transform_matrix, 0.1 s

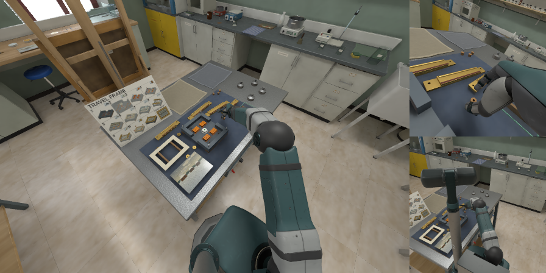R 579 560 91, -3 39 -92, 92 36 12, 19, tips 15 23 124, 16 71 125, 7 43 74. Base. Head 41 55. Camera -5 221 771, 43 38 -82, 66 -76 0
matrix: -0.379 0.925 -0.031 0.579 0.846 0.360 0.393 0.560 0.375 0.123 -0.919 0.091; gripper: 0.019; thumb: 0.015 0.023 0.124; index: 0.016 0.071 0.125; middle: 0.007 0.043 0.074
base: 0.000 0.000 0.000
head: 0.715 0.958

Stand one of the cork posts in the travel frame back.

matrix: -0.139 0.989 -0.053 0.606 0.828 0.146 0.542 0.563 0.544 0.031 -0.839 0.081
head: 0.713 0.958
